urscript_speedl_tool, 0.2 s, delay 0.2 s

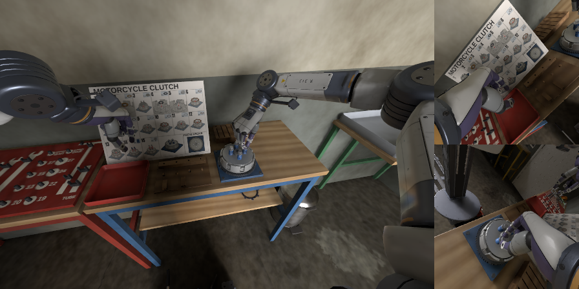R 104 370 424, 1 100 -1, -78 0 -63, 1, tips 15 34 124, 16 56 125, 6 45 63, -10 43 56, -22 42 51. L -252 275 325, 0 100 0, -9 0 -100, 11, tips 15 -28 124, 15 -66 126, 7 -43 74, -10 -40 66, -22 -39 59. Base. Camera 1307, 0 65 76, 100 0 0

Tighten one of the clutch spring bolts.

speedl(in_tool([-0.002, 0.000, 0.000, -0.01, 0.03, 0.53]), a=5) # right
rq_move(255) # right
set_thumb([0.000, 0.000, 0.000]) # right
set_index([0.000, 0.000, 0.000]) # right
set_middle([0.000, 0.000, 0.000]) # right
set_ring([0.000, 0.000, 0.000]) # right
set_little([0.000, 0.000, 0.000]) # right
speedl(in_tool([0.000, 0.000, 0.000, 0.00, 0.00, 0.00]), a=5) # left
rq_move(224) # left
set_thumb([0.000, 0.000, 0.000]) # left
set_index([0.000, 0.000, 0.000]) # left
set_middle([0.000, 0.000, 0.000]) # left
set_ring([0.000, 0.000, 0.000]) # left
set_little([0.000, 0.000, 0.000]) # left
set_base([0.000, 0.000, 0.00])
